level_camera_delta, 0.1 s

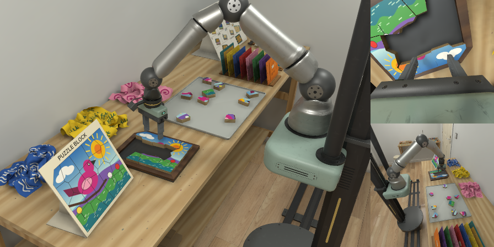R -111 786 1186, 0 100 0, -73 0 68, 66. Base. Camera 1651, 1 53 85, 100 -1 0

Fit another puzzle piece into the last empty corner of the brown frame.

R531500553500506500500
